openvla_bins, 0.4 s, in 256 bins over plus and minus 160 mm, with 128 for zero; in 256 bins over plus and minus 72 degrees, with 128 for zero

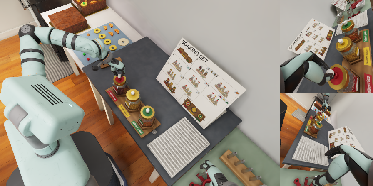R 241 309 630, -2 54 84, -9 -84 54, 67, tips 13 0 104, 20 79 106, 6 79 106. L -110 -96 936, -2 54 84, -100 -2 -1, 4, tips 13 -28 104, 13 -51 105, 6 -38 53. Base. Camera 1745, 2 -54 -84

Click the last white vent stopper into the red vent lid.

128 128 128 128 128 128 211 128 128 128 128 128 128 128 128 128 128 133 135 128 128 128 0 128 128 128 128 128 128 128 128 128 128 128 128
